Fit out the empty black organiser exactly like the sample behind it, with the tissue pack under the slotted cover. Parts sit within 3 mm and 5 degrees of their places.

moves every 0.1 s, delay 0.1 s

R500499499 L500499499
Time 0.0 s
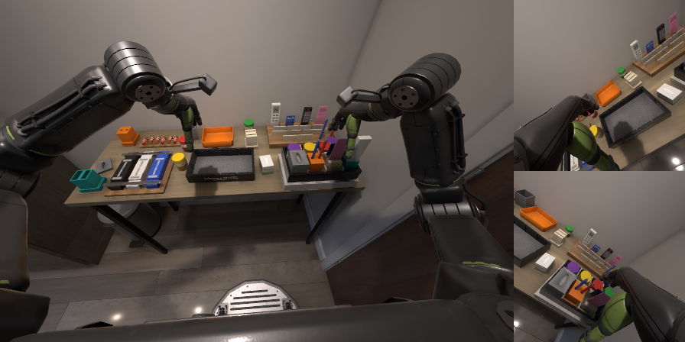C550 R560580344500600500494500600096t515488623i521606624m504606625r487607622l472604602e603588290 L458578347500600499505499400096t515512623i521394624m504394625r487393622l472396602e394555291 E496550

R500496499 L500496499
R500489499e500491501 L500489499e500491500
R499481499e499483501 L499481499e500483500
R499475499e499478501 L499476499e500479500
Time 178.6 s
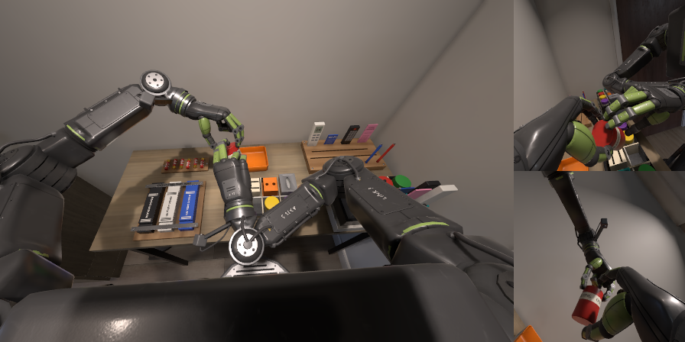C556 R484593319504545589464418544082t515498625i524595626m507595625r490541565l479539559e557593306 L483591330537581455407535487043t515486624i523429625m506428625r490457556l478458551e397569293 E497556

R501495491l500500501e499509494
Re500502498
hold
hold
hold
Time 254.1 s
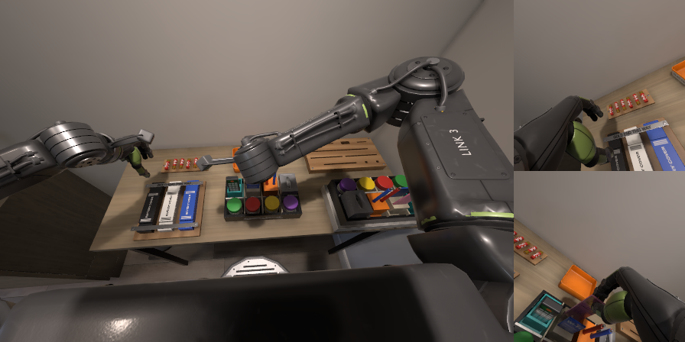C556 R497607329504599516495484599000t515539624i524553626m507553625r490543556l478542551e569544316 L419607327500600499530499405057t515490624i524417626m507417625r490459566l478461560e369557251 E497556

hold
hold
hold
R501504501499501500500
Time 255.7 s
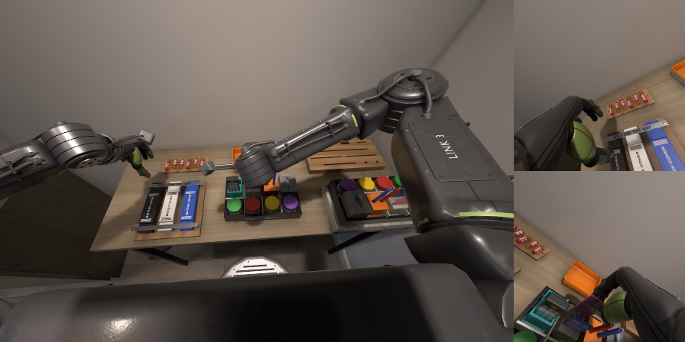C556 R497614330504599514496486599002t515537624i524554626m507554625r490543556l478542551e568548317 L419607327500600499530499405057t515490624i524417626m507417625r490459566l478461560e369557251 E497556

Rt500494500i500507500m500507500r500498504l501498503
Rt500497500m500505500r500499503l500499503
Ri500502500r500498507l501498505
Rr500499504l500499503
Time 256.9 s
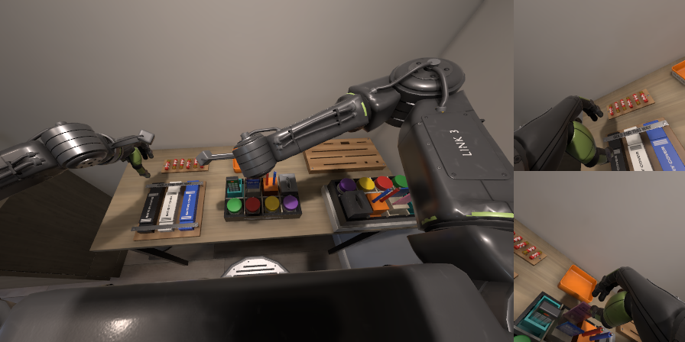C556 R497606331504599514496486599013t515533624i524561626m506561625r490541566l479540559e569544316 L419607327500600499530499405057t515490624i524417626m507417625r490459566l478461560e369557251 E497556

hold
hold
R512494508t500494500i500506499m500506500
R524489518t500492500i500508499m500508500e528489492
R534492525501499501500i500507500
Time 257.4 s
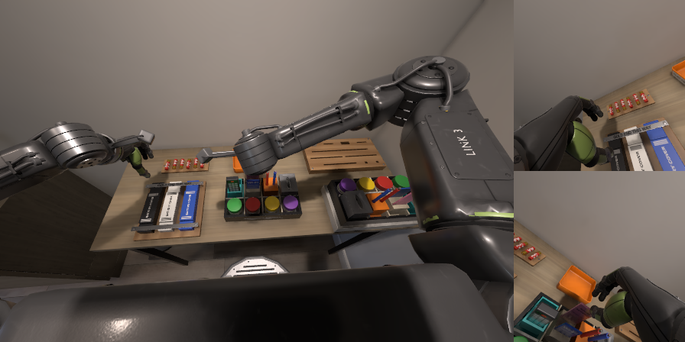C556 R498605332504599514496486599014t515533624i524561626m506561625r490540566l478539560e572542316 L419607327500600499530499405057t515490624i524417626m507417625r490459566l478461560e369557251 E497556

R540498529502499501500
R541500531502499501500
R540501532502499501500e538502482
R541501532501499501500e536501480
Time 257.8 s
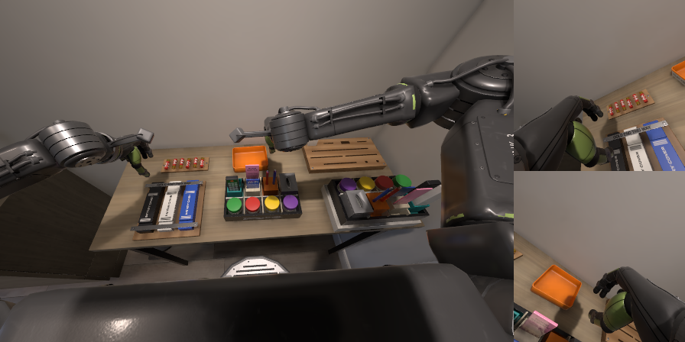C556 R515602346503599516495484599029t514525624i524569626m506569625r490540566l478539560e590541309 L419606327500600499530499405057t515490624i524417626m507417625r490459566l478461560e369556251 E497556

R541500531501499501500e532503480
R541500530502499501500e527505481
R540500531502499501500e524504482
R541501532502499501500e519502484
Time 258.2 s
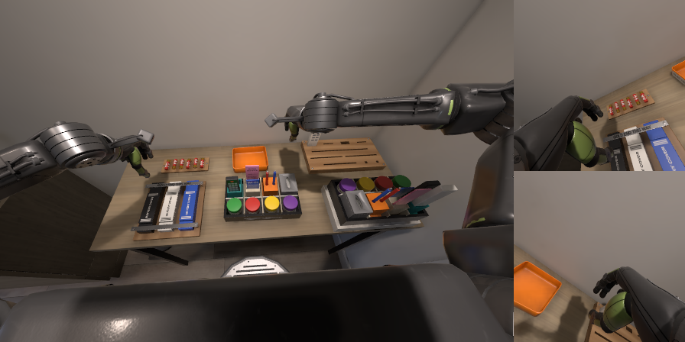C556 R533604360501598518493482598029t514525624i524569626m506569625r490540566l478539560e605542300 L418607327500600499530499405057t515490624i524417626m507417625r490459566l478461560e369557250 E497556

R541501532
R541500532501499501500
R540501531502499502500
R539502529
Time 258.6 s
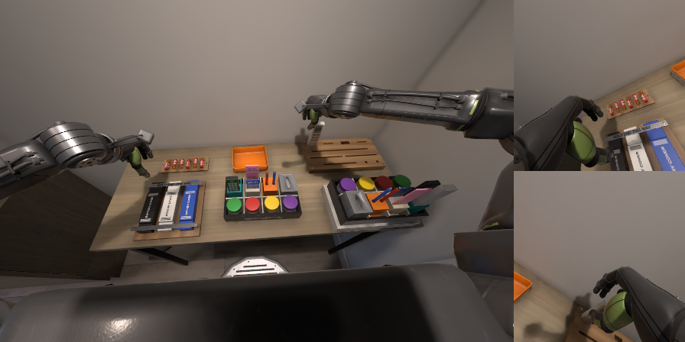C556 R551604375500598519492481598029t514525624i524569626m506569625r490540566l478539560e612543294 L418607327500600499530499405057t515490624i524417626m507417625r490459566l478461560e369557250 E497556

R535503527
R522510517501500501500e499502501
R510517507
R502511501
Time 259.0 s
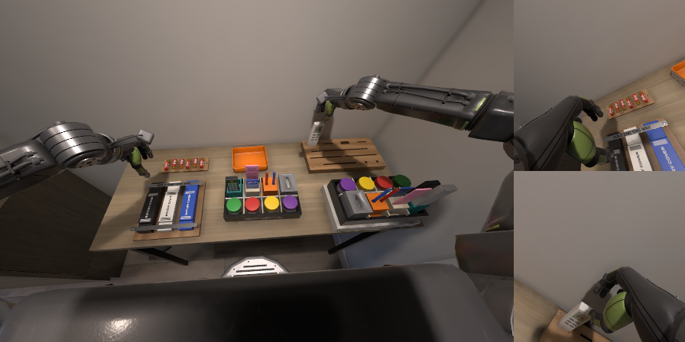C556 R565607386498598521492479597029t514525624i524569626m506569625r490540566l478539560e613545292 L418607327499600499530499405057t515490624i524417626m507417625r490459566l478461560e368557250 E497556

hold
hold
R500499498
R500501498
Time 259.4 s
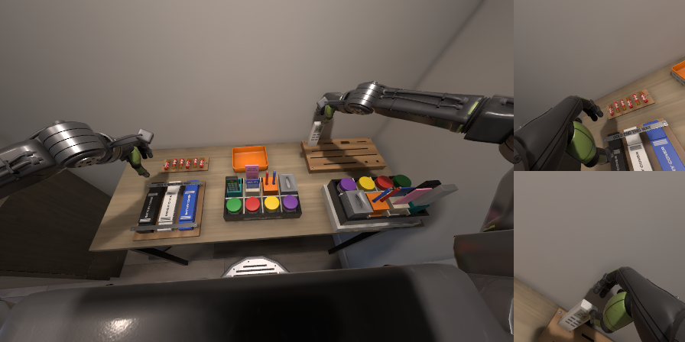C556 R566610387498598522492478597029t514525624i524569626m506569625r490540566l478539560e613546292 L418606327499600499530499405057t515490624i524417626m507417625r490459566l478461560e369556250 E497556

R500508499500501499500
R500516499500502499500
R500519499
R500517499
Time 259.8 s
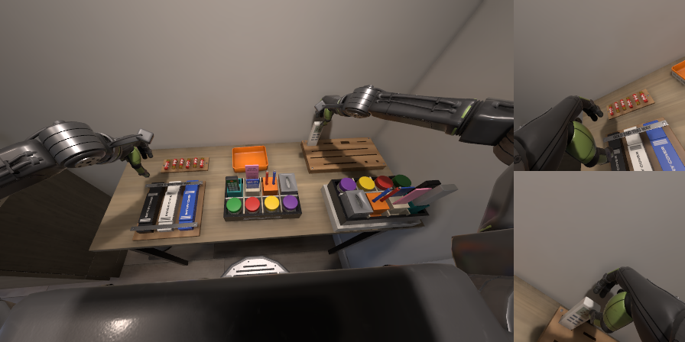C556 R566612387499598522493478597029t514525624i524569626m506569625r490540566l478539560e612548293 L418606327499600499530499405057t515490624i524417626m507417625r490459566l478461560e368556250 E497556

R500509498
R500502498
hold
hold
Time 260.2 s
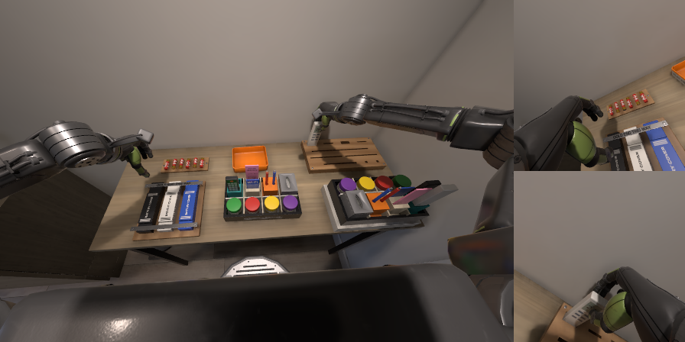C556 R566619386499598522493478597029t514525624i524569626m506569625r490540566l478539560e612551294 L418606327499600499530499405057t515490624i524417626m507417625r490459566l478461560e368556250 E497556

hold
hold
R499498500
hold
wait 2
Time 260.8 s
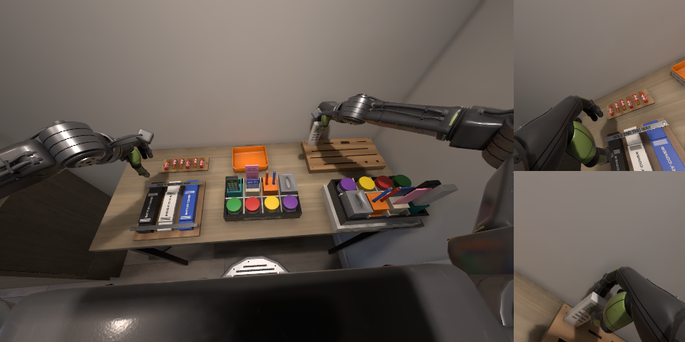C556 R565618386499598521493478597029t514525624i524569626m506569625r490540566l478539560e612551294 L418606327500600499530499405057t515490624i524417626m507417625r490459566l478461560e369556250 E497556

Rt501505500i500494500m500495500
hold
Ri500494500m500495500
Rt500504500i500494500m500495500
Ri500494500m500495500
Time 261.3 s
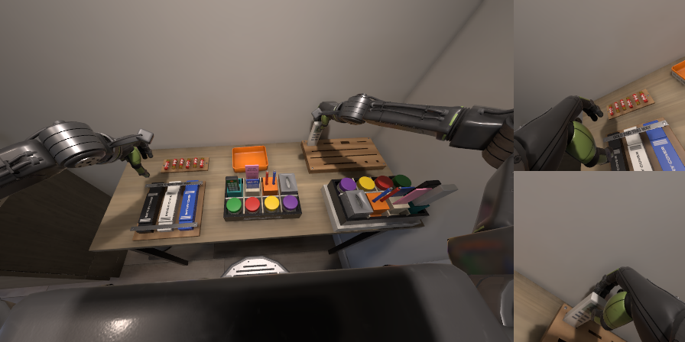C556 R565618386499598522493478597019t515529624i524563626m506564625r490540566l478539560e612551294 L418606327500600499530499405057t515490624i524417626m507417625r490459566l478461560e368556250 E497556

Rt500503500i500494500m500495500
Ri499497499m500499499
Rt501511497i498495498m500496498r500500498l500501498
Rt502519493i498492496m500494496r500500497l501500497
Rt502521493i498490496m500492496l501501497
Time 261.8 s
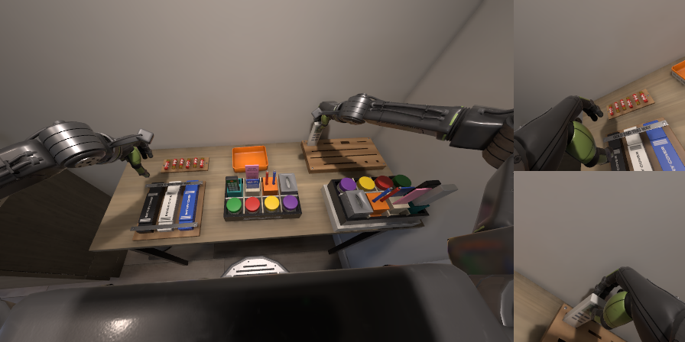C556 R565618386499598522493478597015t515530625i524559626m506561625r490540566l478539559e612551294 L418606327500600499530499405057t515490624i524417626m507417625r490459566l478461560e369556250 E497556

R500494499i498488496m500491496r500500497l501501497
R500486499r500500497
R500478499l500500498
R500474498r500500497l500500498
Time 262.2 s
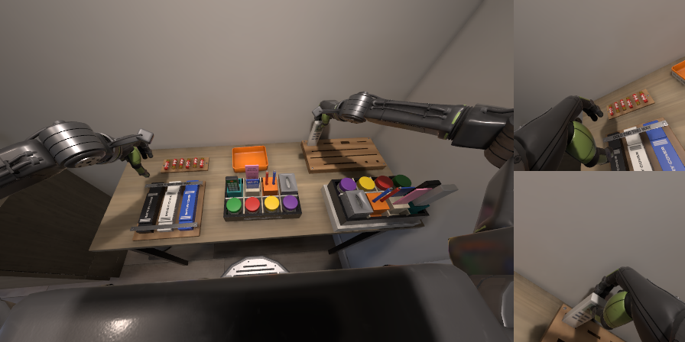C556 R565616386499598521493479597013t515532624i524559626m507560625r490540562l479540556e612550294 L418606327499600499530499405057t515490624i524417626m507417625r490459566l478461560e368556250 E497556

R500467499e501483498
R501460499r500501497l500501498e501480497
R499452498e502480495
R497449495e501481495
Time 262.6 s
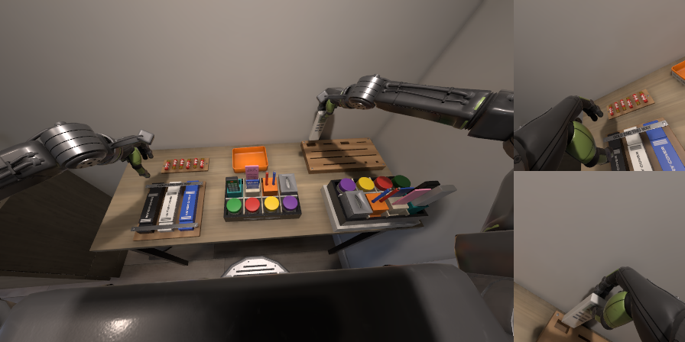C556 R565603387499598522493478597013t515531624i524559626m507560625r490540559l479540553e613543292 L418607327500600499530499405057t515490624i524417626m507417625r490459566l478461560e368557250 E497556

R493447492499500500500i498489496r500501498l500501498e499479496
R487450485498500499500e497478497
R479456479497500499500e495478498
R472465472495500500500t503520493r499502499e493480500
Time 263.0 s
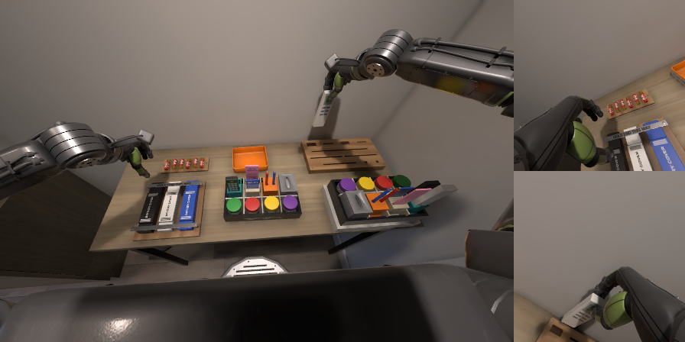C556 R562580383499598520494480598013t515531624i523559626m507560625r490541556l478542551e613534289 L418607327499600499530499405057t515490624i524417626m507417625r490459566l478461560e368557250 E497556

R467474466494500500500e491482502
R464483464494500499500e489483504
R463491463494500499500e487485506
R462495462494500500500e485486508
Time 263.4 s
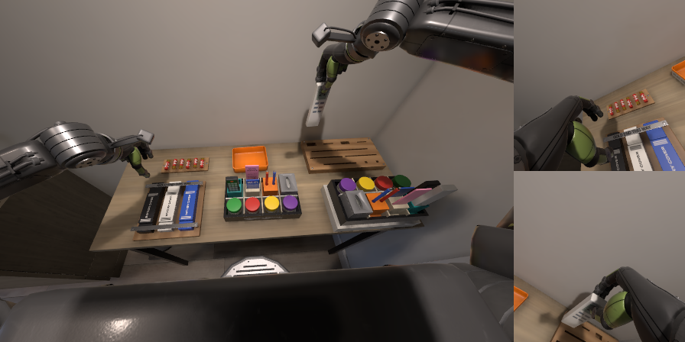C556 R550569371499599514494486599013t515531624i523559626m507560625r490543556l478542551e610526290 L418607327500600499530499405057t515490624i524417626m507417625r490459566l478461560e369557250 E497556

R461496463495501500500e482485509
R460496466497501500500e478484511
R458496468498500500500e474484512
R456495469e469483513
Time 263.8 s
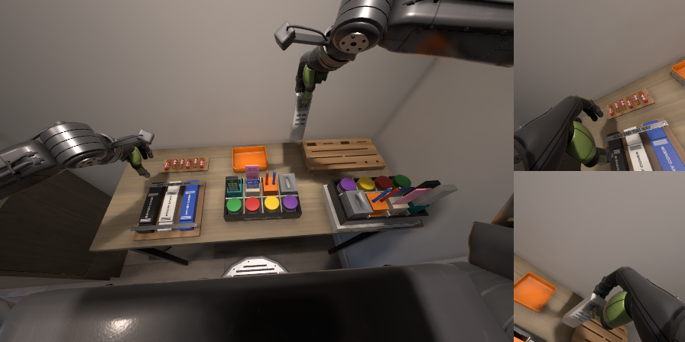C556 R530567353500600506495494600013t515531624i523559626m507560625r490543556l478542551e602519293 L418607327500600499530499405057t515490624i524417626m507417625r490459566l478461560e369557251 E497556

R454496471501500500500e464484514
R453496473503500500500e460484513
R453497475504500501500e456485512
R453499477504501501500e452486510
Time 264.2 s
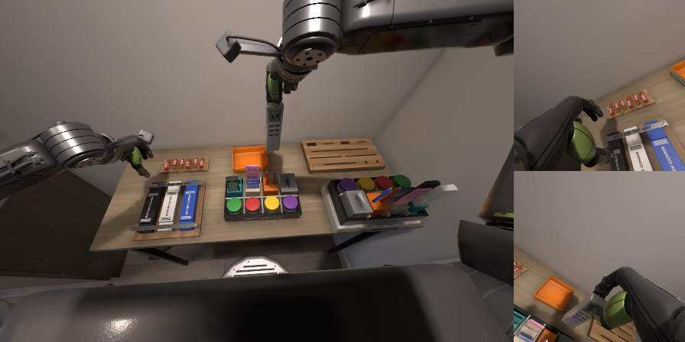C556 R509566341500600508495493600013t515531624i523559626m507560625r490543556l478542551e587511299 L418607327500600499530499405057t515490624i524417626m507417625r490459566l478461560e369557251 E497556

R454506479505500501500
R456518480505500501500
R465530484504500501500
R476541488503500500500e460514511
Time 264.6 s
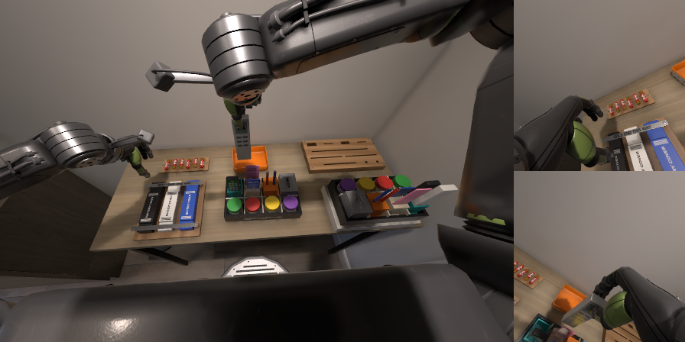C556 R491568333500599514495486599013t515531624i523559626m507560625r490543556l478542551e565508304 L418607327500600499530499405057t515490624i524417626m507417625r490459566l478461560e369557251 E497556

R487546492e469519511
R495547496e478523512
R500539498500500501500e486521510
R501528498
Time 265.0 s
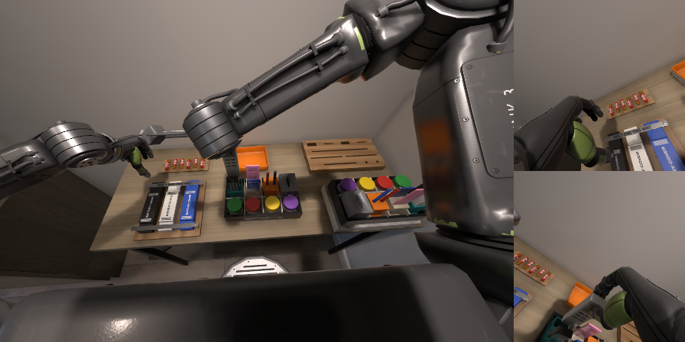C556 R481587329500598517495483598013t515531624i523559626m507560625r490543556l478542551e552516309 L419607327500600499530499405057t515490624i524417626m507417625r490459566l478461560e369557251 E497556

R501516498
R501507498
hold
hold
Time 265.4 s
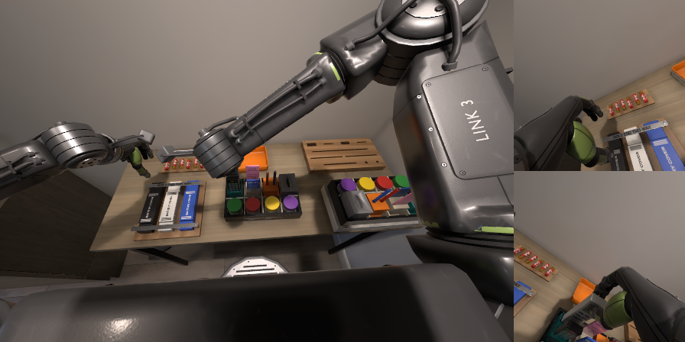C556 R481599329500598517496483598013t515531624i523559626m507560625r490543556l478542551e549521311 L419607327500600499530499405057t515490624i524417626m507417625r490459566l478461560e369557251 E497556

hold
Ri499490496m499492497
hold
R502498500
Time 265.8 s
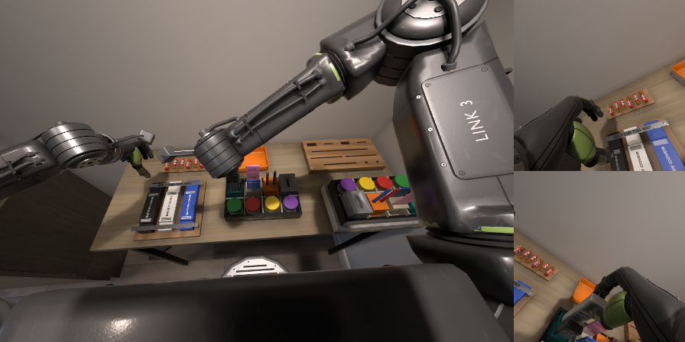C556 R481599329500598517496483598013t515531624i524559626m507560625r490543556l478542551e549521311 L419607327500600499530499405057t515490624i524417626m507417625r490459566l478461560e369557251 E497556

hold
hold
hold
R501500499500502500500
R501501499500503499500
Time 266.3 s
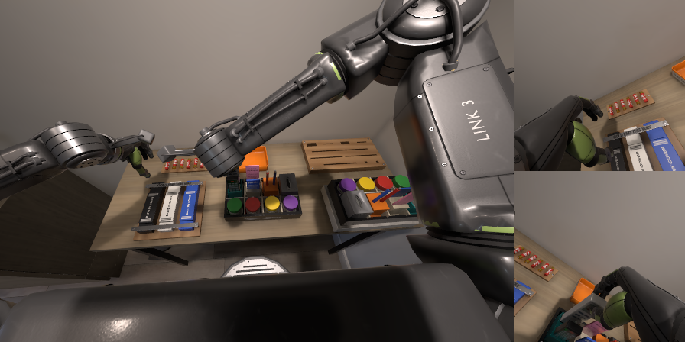C556 R481599329500598517496483598013t515531624i524559625m506560625r490543556l478542551e550521311 L419607327500600499530499405057t515490624i524417626m507417625r490459566l478461560e369557251 E497556

R501501500500503499500
R501501500500503499500
R501501500
R501501499500501500500
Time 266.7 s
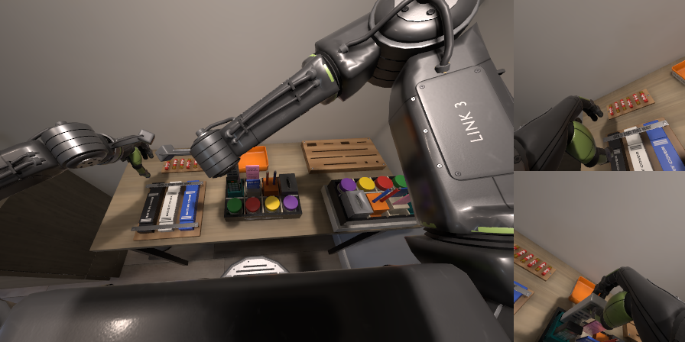C556 R481600329502599517500483599013t515531624i524559625m506560625r490543556l478542551e547522312 L419607327500600499530499405057t515490624i524417626m507417625r490459566l478461560e369557251 E497556

R501503499
R501505499
R501508499
R501512499
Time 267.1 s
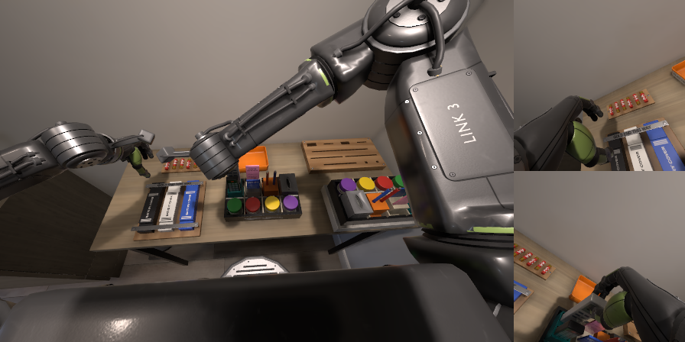C556 R481602329502599517501483599013t515531624i524559625m506560625r490543556l478542551e547523312 L419607327500600499530499405057t515490624i524417626m507417625r490459566l478461560e369557251 E497556

R502517499e497517505
R502519500e500524507
R502517499e500521506
R501513499e497512503
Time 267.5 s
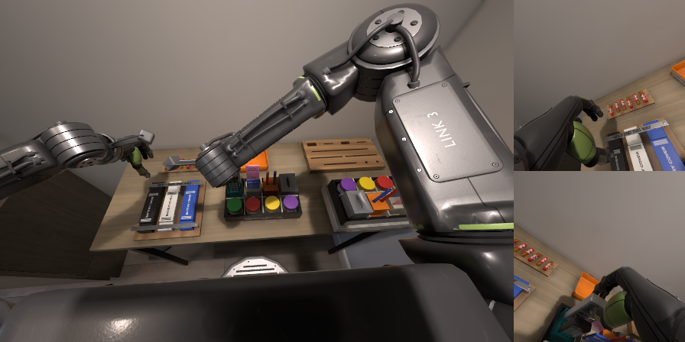C556 R481609330502599517501483599013t515531624i524559625m506560625r490543556l478542551e546530314 L419607327500600499530499405057t515490624i524417626m507417625r490459566l478461560e369557251 E497556

R501507499
hold
hold
hold
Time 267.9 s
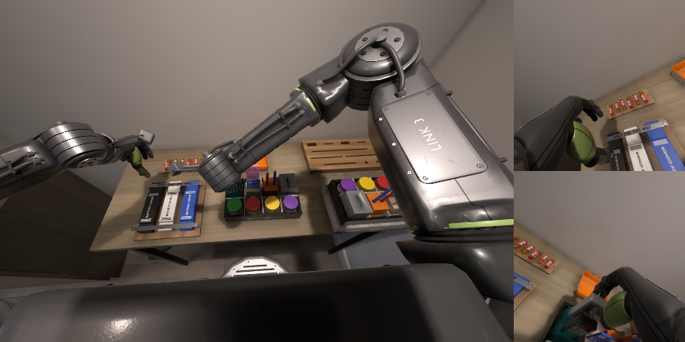C556 R481613330502598517501483599013t515532624i525559625m506560625r490543556l478542551e545533315 L419607327500600499530499405057t515490624i524417626m507417625r490459566l478461560e369557251 E497556

Rt503515495i498493498m499494498
Rt501505498i499498499m500498499
Rt500499500i500501500m500501500
Rt500497500i501503500m500503500
Rt500495500i501505500m500505500
Rt500496500i500504500
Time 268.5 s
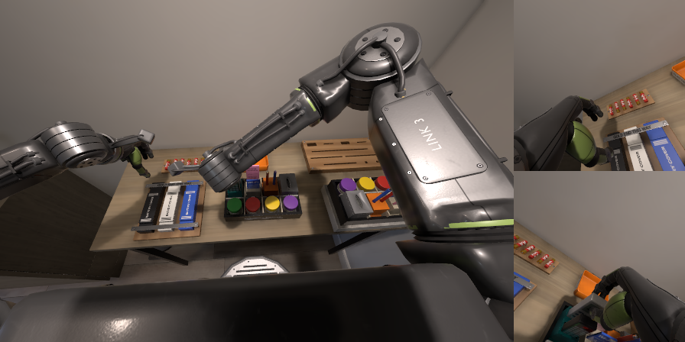C556 R481613330502599517501483599017t515530624i524561626m506562625r490543556l478542551e545533315 L419607327500600499530499405057t515490624i524417626m507417625r490459566l478461560e369557251 E497556

Rt500499500i500505500m500503500r500499502l500499501
Ri499503500r501496503l501497503
R501498499m500501500r500499505l500499504
R501492499r500499504l500499503
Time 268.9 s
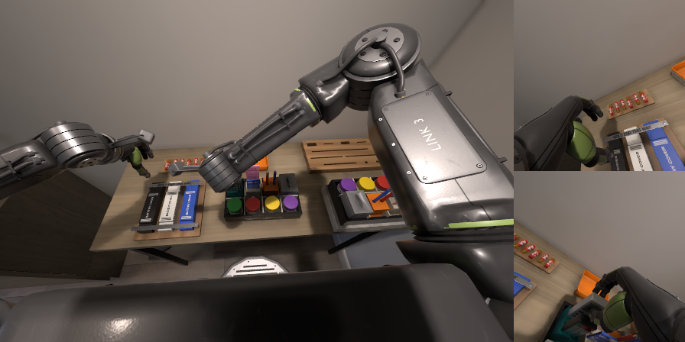C556 R481613329502599517501483599024t515526624i525566625m506566625r490542557l478541551e545533315 L419607327500600499530499405057t515490624i524417626m507417625r490459566l478461560e369557251 E497556

R501485499r500501505l500501504
R501480499r500499505l501499504
R504477499l501499504
R515476501r500500502
